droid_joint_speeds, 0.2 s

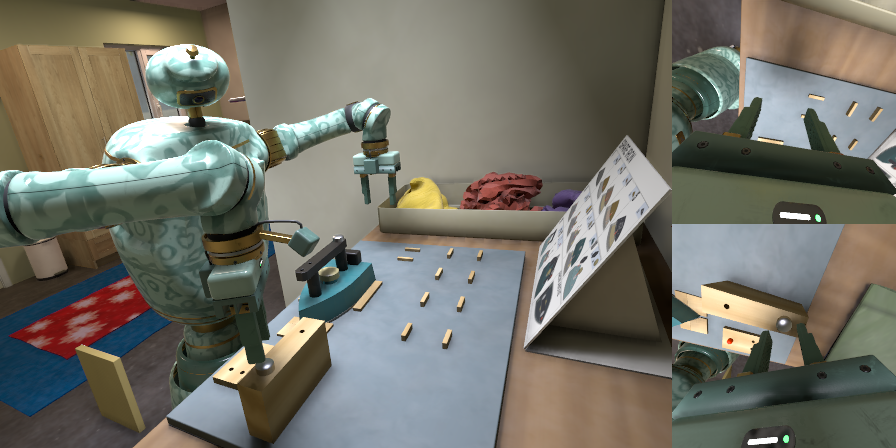R joints 125 62 -109 102 -114 107 -26, 508 -349 943, 0 0 -100, 50 -86 0, 36. L joints 119 59 -97 122 137 -111 8, 439 251 952, -1 0 -100, 100 -1 -1, 60. Torso joints 224. Base. Camera 824 -659 1226, -48 82 -31, 88 46 -13

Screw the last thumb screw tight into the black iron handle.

[0.00, 0.00, 0.00, -0.02, 0.01, 0.01, -0.03, 0.67, 0.00, 0.00, 0.00, 0.00, 0.00, 0.00, 0.00, 0.45, 0.000, 0.000, 0.000, 0.00]
